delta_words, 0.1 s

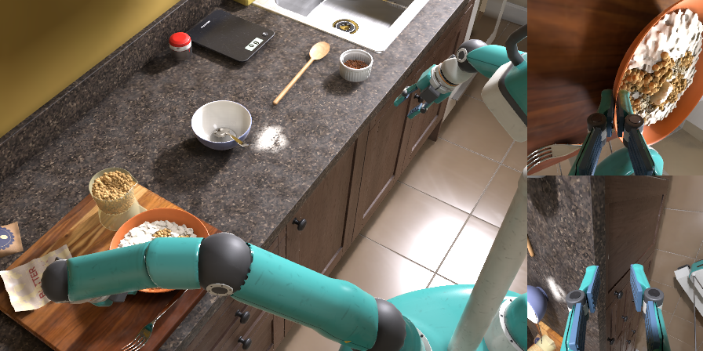R 336 1092 1164, -44 86 25, 75 51 -42, 34. L -283 1115 675, 27 84 47, 41 -54 73, 3. Camera 2088, -1 76 65, 100 2 0

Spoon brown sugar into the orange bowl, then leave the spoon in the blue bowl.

R right 0 L right 1 open 28
